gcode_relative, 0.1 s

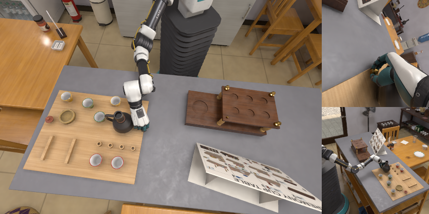R 535 -585 24, 3 -22 -97, 99 10 0, 14, tips 16 35 124, 23 65 125, 6 63 125, -10 40 64, -21 40 57. Base. Camera 783 -604 791, -36 19 -91, 41 91 3

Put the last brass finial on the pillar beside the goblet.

G91 G1 X0.0 Y0.0 Z0.0 A0.0 B0.0 C0.0 S0.0
M100 (ring) 0.0 0.0 -1.8
